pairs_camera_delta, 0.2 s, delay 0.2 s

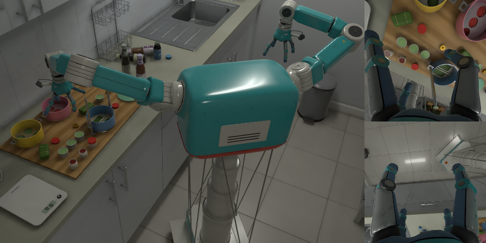R 466 -333 1721, -2 75 66, -98 12 -17, 126, tips 0 -73 123, 72 0 123, 0 72 123, -72 0 123. L -494 -73 1520, -3 76 65, -77 -43 46, 93, tips 0 55 124, 96 0 108, 0 -51 123, -96 0 109. Base. Camera 1167, 2 -75 -66

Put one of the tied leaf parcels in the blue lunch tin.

R: position x=+0 y=+0 z=+0 | L: position x=-67 y=+93 z=-1 rotation rx=+0.9 ry=-24.2 rz=-20.6 grip=-28 thumb thumb_x=+0 thumb_y=-12 thumb_z=+0 index index_x=+0 index_y=+0 index_z=+0 middle middle_x=+0 middle_y=+18 middle_z=+0 ring ring_x=+0 ring_y=+0 ring_z=+0 | base forward=+0 left=+0 turn_left=+0.0
